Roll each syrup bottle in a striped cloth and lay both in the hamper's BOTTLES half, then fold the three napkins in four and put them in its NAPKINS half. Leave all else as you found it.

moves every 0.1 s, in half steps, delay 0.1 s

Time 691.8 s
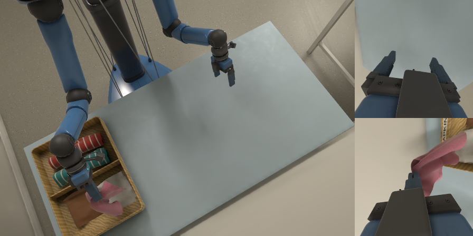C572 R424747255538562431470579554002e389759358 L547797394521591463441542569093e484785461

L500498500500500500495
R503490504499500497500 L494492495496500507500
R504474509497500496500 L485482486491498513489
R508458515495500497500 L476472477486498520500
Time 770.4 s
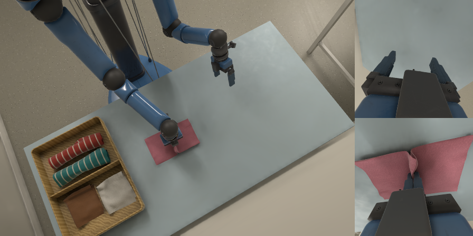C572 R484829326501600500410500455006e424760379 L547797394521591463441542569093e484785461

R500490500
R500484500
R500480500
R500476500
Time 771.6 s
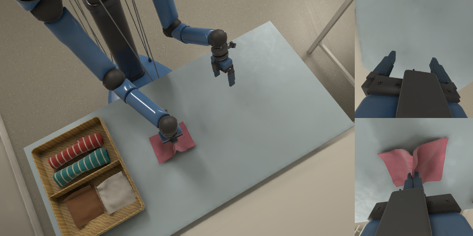C572 R484813325501600500410500455006e423760379 L547797394521591463441541569093e484785461

R501470494
R501472494502504496500
R501470494501506494500
R499470493504506493500
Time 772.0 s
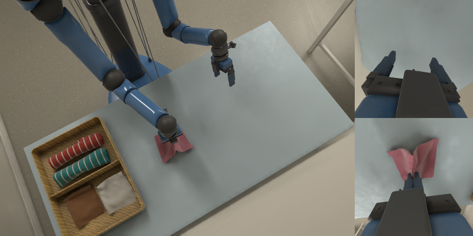C572 R484806324503600501409503458006e424759377 L547797394521591463441541569093e484785461

R500472491504506493500
R499474488503510490500
R497474487504516488500
R494474486503520486500
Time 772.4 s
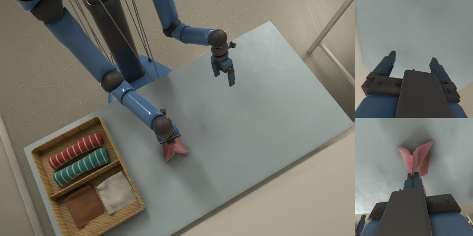C572 R484800322510599503407510464006e423758375 L547797394521591463441541569093e484785461

R493474483504522484500
R492476480504524484500
R492476480504524484500
R491478482504522484500
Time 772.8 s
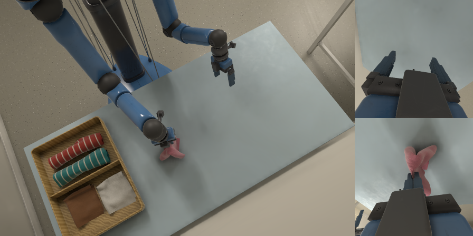C572 R482794317523597503404523483006e418760373 L547797394521591463441541569093e484785461

R494480486504520484500
R495484488503518486500
R496488491503514490500
R498492495501508494500
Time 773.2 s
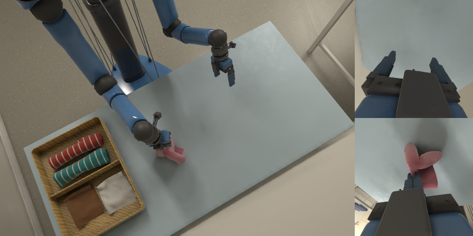C572 R481791315533594501406533497006e414762373 L547797394521591463441541569093e484785461

hold
R500500500
hold
hold
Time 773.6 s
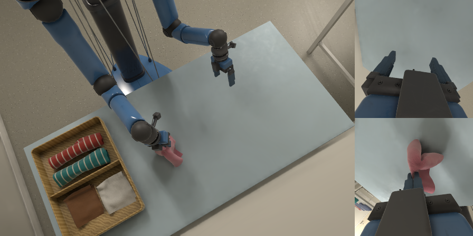C572 R481790314535594501406535498006e414763373 L547797394521591463441541569093e484785461

hold
hold
hold
R499488497500508496500
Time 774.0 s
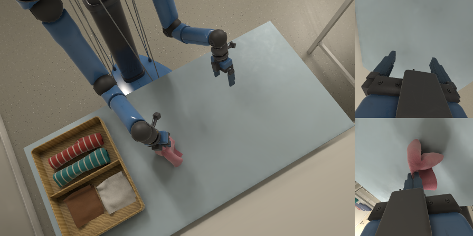C572 R481790314535594501406535498006e414763373 L547797394521591463441541569093e484785461

R498476495499514488500
R496466491497520483500
R495460488498522481500
R496456489499522479500
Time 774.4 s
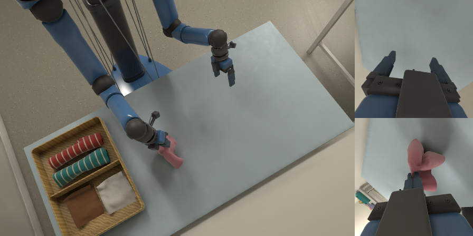C572 R481785313543590495410543508006e412764374 L547797394521591463441541569093e484785461

R496454489497524479500
R498454490495524479500
R500452491494522481500
R500450491494520481500
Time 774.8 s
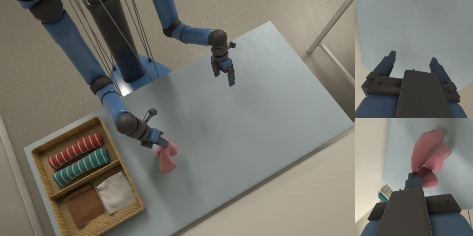C572 R480775310555582484421557522002e408767375 L547797394521591463441541569093e484785461

R500450491494520481500
R500458491493520483500
R501470494496516487500
R501484498497508492500
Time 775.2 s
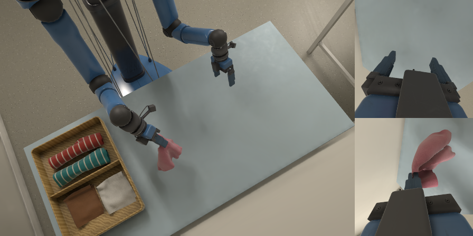C572 R480765309562573472433568530002e407769377 L547797394521591463441541569093e484785461

hold
hold
hold
hold
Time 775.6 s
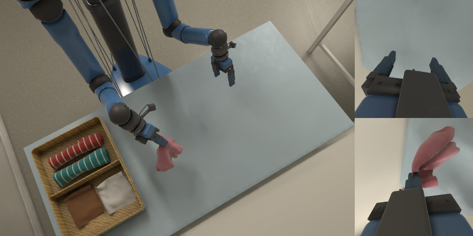C572 R480764308563572470435570531002e406770378 L547797394521591463441541569093e484785461

hold
R500498500
hold
hold
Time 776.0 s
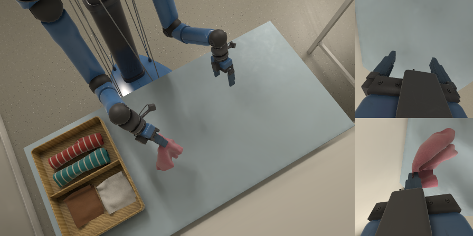C572 R480764308563572470435570531002e406770378 L547797394521591463441541569093e484785461

hold
hold
hold
hold
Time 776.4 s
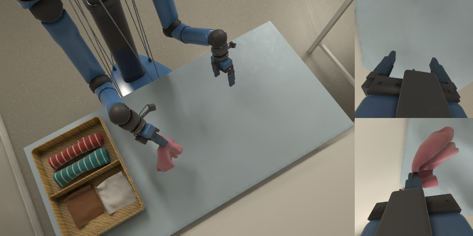C572 R480764308563572470435570531002e406770378 L547797394521591463441541569093e484785461

hold
hold
hold
hold
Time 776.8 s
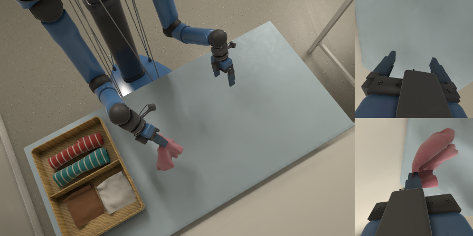C572 R480764308563572470435570531002e406770378 L547797394521591463441541569093e484785461

hold
hold
hold
R504492502499500497500 L496496496495498506494
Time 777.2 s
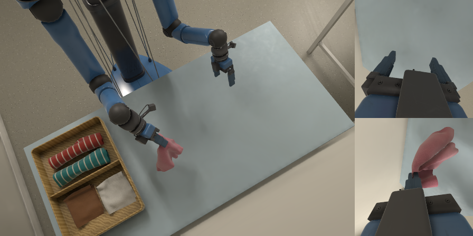C572 R480764308563572470435570531002e406770378 L547797394521591463441541569093e484785461

R507484504 L491492491487496513487
R510476507497500496500 L490488488482496518500
R515470510498500495500 L487484487479494519488
R517466511498500495500 L483482485478494521500
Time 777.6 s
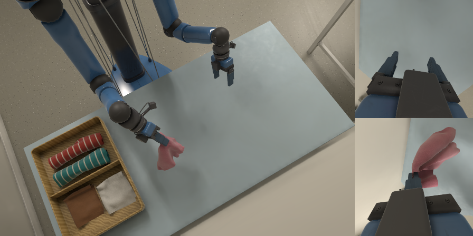C572 R482760309564570469437571530002e407769378 L545795392513588455435542563074e484785462

R519464512498500495500 L481480484476494521493
R519462512496500494500 L481480479475494523500
R520462510496500494500 L479480478474494525494
R518464509496500494500 L479482480475494523500
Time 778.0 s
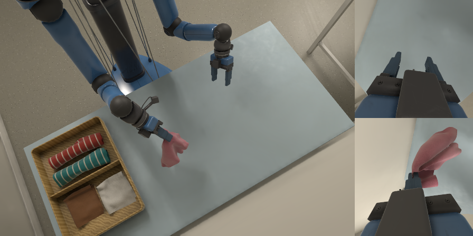C572 R487751312568566468440575528002e411767377 L540790387499578437424540551060e484785464

R515466510498500495500 L480484481476494521495
R513470509498500495500 L476486477478494522500
R513472509498500495500 L473486473478494522496
R514474507498500495500 L471488470478494522500
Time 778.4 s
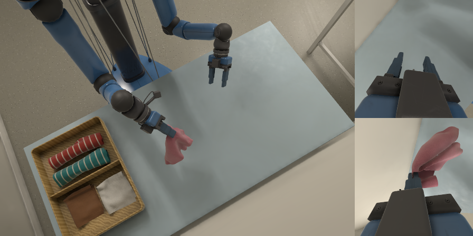C572 R490745314570563467443577527002e413765376 L536787383492567426416535541051e483785465

R514474507497500496500 L468488466478494522495
R513472509496500496500 L464488464476494521500
R512472508496500494500 L463488463476494521496
R512474508498500495500 L463488463476494521500
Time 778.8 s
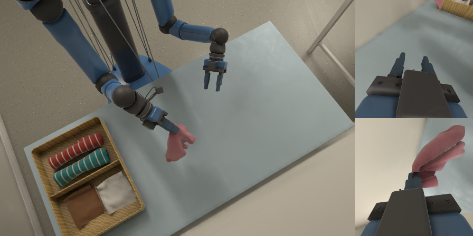C572 R493739315572560465446580526002e415764376 L528785375486551415409527531042e478786468

R513474509498500495500 L462488461476494521495
R514474507498500495500 L463488461476494521500
R513476506498500495500 L464488464478494521496
R511478505497500496500 L468488466478494521500
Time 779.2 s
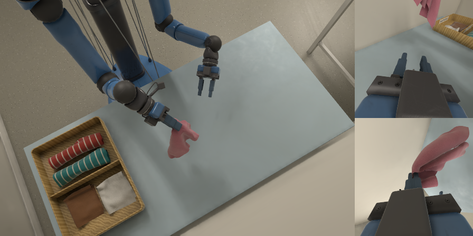C572 R496734317574557465449582525002e417762375 L520782366483532407404516523033e473787471

R508480506497500496500 L469490469479494519495
R508482506497500496500 L473492473482494518500
R508484506497500496500 L476492477483496516496
R507486504499500497500 L480492481484496514500
